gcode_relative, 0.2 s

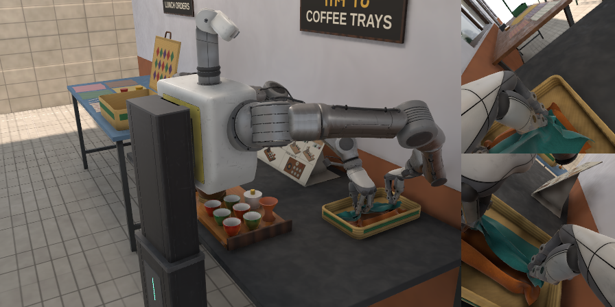R 706 -160 58, 1 0 -100, 11 99 0, 0, tips 18 46 135, 26 53 135, 7 55 136, -11 47 60. L 550 -139 57, 0 0 -100, 12 99 0, 0, tips 17 -41 135, 25 -54 135, 4 -51 134, -11 -47 60. Base. Camera -575 -1086 828, 50 79 -36, 83 -55 -4

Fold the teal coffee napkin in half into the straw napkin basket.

T1 M100 (thumb) -3.0 -18.4 4.5
T1 M100 (index) 2.7 15.2 3.9
T1 M100 (middle) 0.9 15.9 3.7
T1 M100 (ring) 0.0 -0.4 4.4
T2 G91 G1 X0.0 Y0.0 Z0.0 A0.0 B0.0 C0.0 S0.1
T2 M100 (thumb) -3.0 21.5 6.1
T2 M100 (index) 3.0 -17.3 4.1
T2 M100 (middle) 1.0 -16.5 4.0
T2 M100 (ring) 0.0 2.6 5.0
